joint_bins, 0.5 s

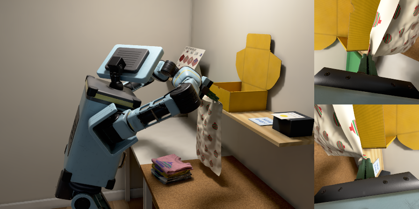R joints 141 33 -94 110 -113 82 -12, 556 -118 1284, 82 0 -58, 58 1 82, 1. L joints 126 37 -76 112 60 -92 -19, 552 144 1285, 82 0 -57, -57 1 -82, 3. Torso joints 469. Base. Camera -94 -1472 1636, 24 94 -25, 97 -24 1

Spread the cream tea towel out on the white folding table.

128 126 128 127 128 129 129 0 128 126 128 127 128 127 129 13 128 128 128 128
